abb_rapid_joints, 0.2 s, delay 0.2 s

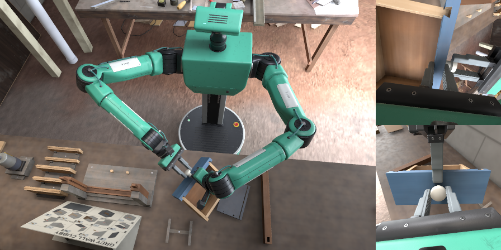R joints 122 45 -126 114 -70 15 167, 617 -84 289, 41 72 -56, 90 -42 13, 30. L joints 101 16 -95 69 -48 79 20, 640 -42 290, -28 -49 -83, -41 -72 56, 18. Torso joints 621. Base. Camera 899 13 1269, -46 -11 -88, -13 99 -5
T_ROB_R: MoveAbsJ [121.6,45.3,-125.7,113.5,-70.4,15.1,166.5], vmax, fine, tool0;
T_ROB_R: g_MoveTo 30.3;
T_ROB_L: MoveAbsJ [100.6,16.2,-95.0,69.3,-48.2,78.8,20.1], vmax, fine, tool0;
T_ROB_L: g_MoveTo 17.6;
Set_torso [620.8];
Set_base [0.0,0.0,0.0];

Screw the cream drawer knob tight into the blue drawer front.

T_ROB_R: MoveAbsJ [121.7,45.0,-125.7,113.3,-70.3,15.4,166.5], vmax, fine, tool0;
T_ROB_R: g_MoveTo 44.3;
T_ROB_L: MoveAbsJ [100.7,16.2,-95.0,69.4,-48.2,78.7,20.3], vmax, fine, tool0;
T_ROB_L: g_MoveTo 0.1;
Set_base [0.0,-0.1,0.0];
